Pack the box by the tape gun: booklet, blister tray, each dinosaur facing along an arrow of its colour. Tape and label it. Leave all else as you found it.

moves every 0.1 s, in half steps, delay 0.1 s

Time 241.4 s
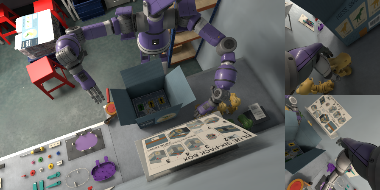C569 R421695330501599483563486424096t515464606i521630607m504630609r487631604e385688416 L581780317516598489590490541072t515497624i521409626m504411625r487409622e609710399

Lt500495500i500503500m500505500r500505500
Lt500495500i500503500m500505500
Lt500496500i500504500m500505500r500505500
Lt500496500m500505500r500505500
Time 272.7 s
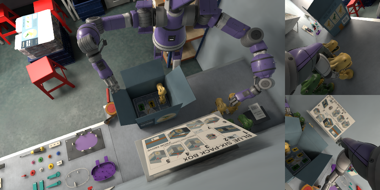C569 R441695344500599483557486419096t515464606i521630607m504630609r487631604e413687433 L643780336504598483597500524049t515487624i521425625m504420625r487427622e650710414

Lt501480497
Lt501480497i499512498m500509499r500502500
hold
hold
Lr501503499
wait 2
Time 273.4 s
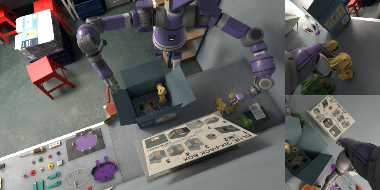C569 R441695344500599483557486419096t515464606i521630607m504630609r487631604e413687433 L643780336504598483597500524047t516486624i521426625m504421625r488429621e650710414

hold
L500498500
L500492500
L500484500
L499468502
L495448504
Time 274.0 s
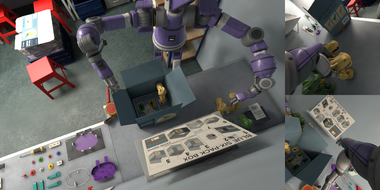C569 R441695343500599483557486419096t515464606i521630607m504630609r487631604e413687433 L643778336504598483597500524047t516486624i521426625m504421625r488429621e650710414

L492428504498498499500
L488408507499496497500e518458527
L486394510e514456529
L483386511498496499500e512462525
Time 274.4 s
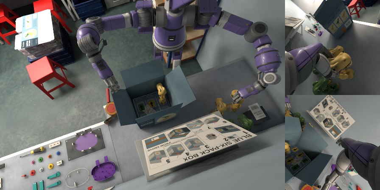C569 R441695343500599483557486419096t515464606i521630607m504630609r487631604e413687433 L641763337506598483597499525047t516486624i521426625m504421625r488429621e653703419

L481382511498496499500
L476386511499496497500
L466390508
L450398507500498500500t500479496i500511498r499501500
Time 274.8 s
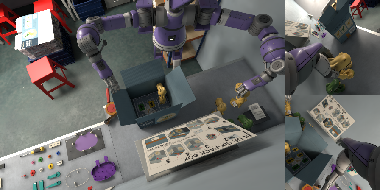C569 R441696344500599483557486419096t515464606i521630607m504630609r487631604e413687433 L637737339508598482596498528047t516486624i521426625m504421625r488429621e655696424

L433410506499498502500
L418418503e491468489
L408424501497500501500
L403424500
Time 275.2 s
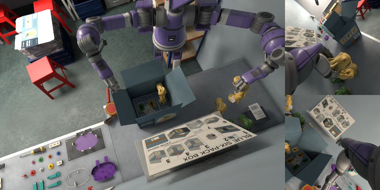C569 R441695344500599483557486419096t515464606i521630607m504630609r487631604e413687433 L623717340508598481596498529047t515485624i521426625m504421626r487429622e654690422

L405426502499500502500
L405426502499498502500
L402424502499498502500e467456466
L402424502496500502500e463450468
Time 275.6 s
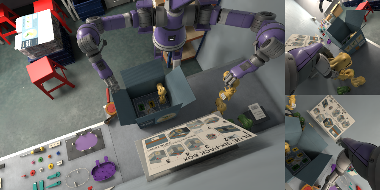C569 R441695343500599483557486419096t515464606i521630607m504630609r487631604e413687433 L602700341508598480595499530047t515485624i521426625m504421626r487429622e649682416

L402428502e457450467
L404432503
L398444502499500502500
L392466503
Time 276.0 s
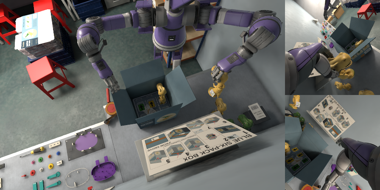C569 R441695344500599483557486419096t515464606i521630607m504630609r487631604e413687433 L581684341507597478595500530047t515485624i521426625m504421626r487429622e640671408

L389486505501502503500e450468471
L387502507502502501500
L385512507502502501500t499480497m501509498
L380516507502502501500
